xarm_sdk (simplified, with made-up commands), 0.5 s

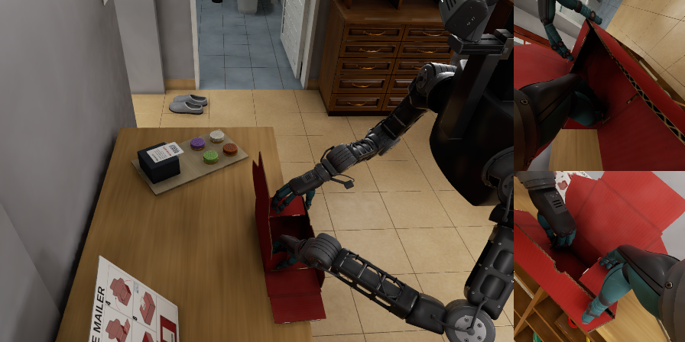R 491 -55 74, 28 5 -96, 91 30 29, 96, tips 15 -13 123, 23 106 124, 3 108 125, -13 107 122. L 551 117 18, 44 4 -90, -15 99 -3, 0, tips 15 -41 123, 19 -53 125, 4 -51 124, -12 -49 120. Base. Camera 719 829 1017, -9 -75 -66, -100 8 5
right.set_servo_cartesian([490.8, -55.0, 74.4, 163.4, 2.1, 107.9])
right.set_gripper_position(850)
right.move_thumb(15.0, -12.8, 122.8)
right.move_index(23.5, 105.9, 124.1)
right.move_middle(3.2, 108.4, 125.0)
right.move_ring(-12.6, 107.1, 121.9)
left.set_servo_cartesian([551.5, 116.9, 17.8, -178.2, 26.2, -170.8])
left.set_gripper_position(0)
left.move_thumb(14.7, -40.7, 123.1)
left.move_index(19.3, -53.0, 124.9)
left.move_middle(3.7, -50.7, 123.8)
left.move_ring(-11.7, -48.6, 120.2)
base.move(0.0, 0.0, 0.0)

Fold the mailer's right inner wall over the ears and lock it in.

right.set_servo_cartesian([475.0, -55.1, 20.3, 174.5, 9.4, 107.8])
right.move_thumb(15.7, -10.6, 123.5)
right.move_index(21.8, 105.4, 124.3)
right.move_middle(4.2, 105.2, 124.8)
right.move_ring(-12.5, 107.3, 122.0)
left.set_servo_cartesian([543.4, 120.8, -9.4, -179.8, 24.3, -171.4])
left.move_thumb(20.0, -72.7, 106.3)
left.move_index(19.6, -34.0, 116.0)
left.move_middle(4.7, -42.0, 119.4)
left.move_ring(-11.3, -46.0, 119.0)
base.move(0.1, 0.0, 0.0)
